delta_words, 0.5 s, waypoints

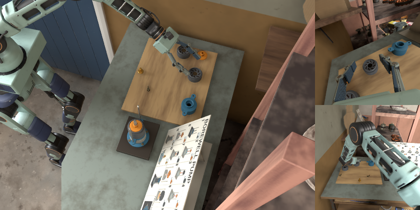R 125 1159 781, 73 52 -44, -53 1 -85, 85. Base. Camera 2054, -2 89 45, 100 2 0

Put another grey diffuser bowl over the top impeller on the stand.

R right 15 down 57 near 10 tipaway 0 B500500500
